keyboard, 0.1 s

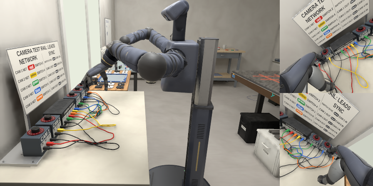R -205 288 1381, 0 100 -7, -100 0 4, 72, tips 15 3 124, 24 90 125, 6 91 125, -10 40 66, -21 39 60. L -205 288 949, 0 100 8, 100 0 4, 73, tips 15 -3 124, 23 -91 126, 6 -91 125, -10 -41 66, -21 -39 60. Base. Camera 544, 0 31 95, 100 -1 0

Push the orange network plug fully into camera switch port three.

esc
